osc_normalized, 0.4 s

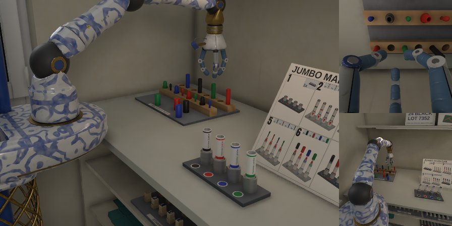R 675 -7 148, 1 1 -100, 53 85 1, 35, tips 0 -26 147, 22 13 147, -22 13 147. Base. Camera -291 -1138 522, 53 78 -34, 83 -56 -1

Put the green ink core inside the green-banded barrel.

[0.155, 0.164, -0.183, 0.000, 0.000, 0.000, 0.50, 0.000, 0.000, 0.000, 0.000, 0.000, 0.000, 0.000, 0.000, 0.000, 0.000, 0.000, 0.000]
